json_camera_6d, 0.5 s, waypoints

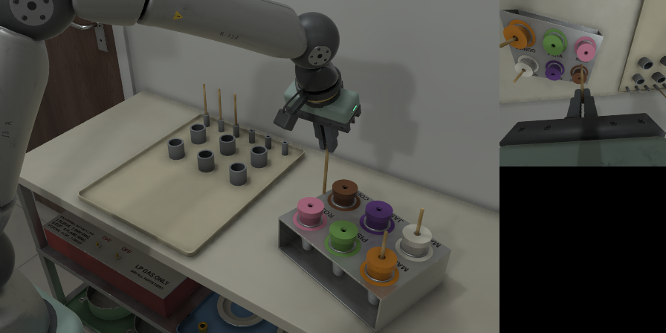R 135 -41 908, 22 60 77, -82 -32 48, 4. Base. Camera 735, -2 -82 -57
{"arm": {"position": [0.135, -0.041, 0.908], "rotation": [-0.535, 0.731, -0.423, -0.816, -0.318, 0.482], "gripper": 0.004}, "base": [0.000, 0.000, 0.000]}

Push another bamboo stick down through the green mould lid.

{"arm": {"position": [0.161, 0.004, 0.849], "rotation": [-0.537, 0.727, -0.428, -0.815, -0.318, 0.483], "gripper": 0.000}, "base": [0.000, 0.000, 0.000]}
